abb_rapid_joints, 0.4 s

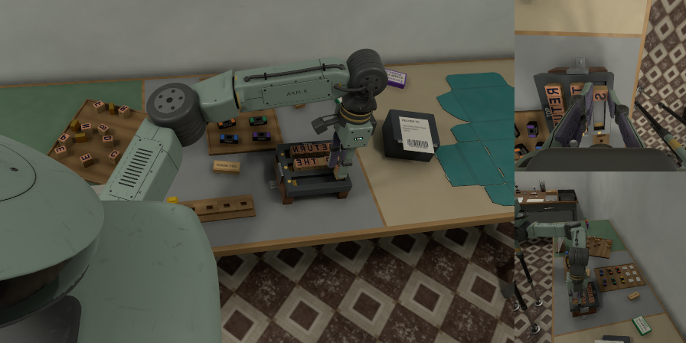R joints 18 99 78 75 -102 -102 -9, 537 -494 109, -11 -1 -99, -99 -6 11, 23. Torso joints 607. Base. Camera -33 -188 865, 59 -12 -80, -11 -99 7
MoveAbsJ [17.8,98.5,78.2,74.8,-101.7,-102.5,-9.0], vmax, fine, tool0;
g_MoveTo 23.3;
Set_torso [606.7];
Set_base [0.0,0.0,0.0];

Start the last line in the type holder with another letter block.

MoveAbsJ [18.2,98.0,78.6,74.4,-101.2,-102.1,-8.8], vmax, fine, tool0;
g_MoveTo 18.6;
